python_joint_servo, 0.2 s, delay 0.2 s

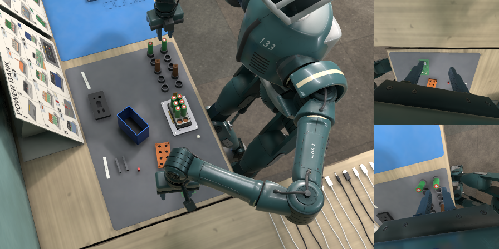R joints 115 72 -125 139 -93 78 -24, 294 -261 97, -1 -1 -100, -100 0 1, 26. L joints 98 59 -98 103 -86 88 -60, 457 296 137, 0 1 -100, 98 -22 0, 62. Torso joints 412. Base. Camera 662 723 1432, -21 -42 -88, -93 35 6
right.servo_j([2.011, 1.251, -2.177, 2.433, -1.620, 1.358, -0.424])
right.gripper.move(0.026)
left.servo_j([1.711, 1.032, -1.717, 1.789, -1.508, 1.536, -1.043])
left.gripper.move(0.062)
torso.move(0.412)
base.move(0.000, 0.000, 0.000)

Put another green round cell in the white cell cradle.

right.servo_j([1.931, 1.242, -2.165, 2.425, -1.682, 1.330, -0.408])
left.servo_j([1.710, 1.032, -1.718, 1.789, -1.509, 1.534, -1.043])
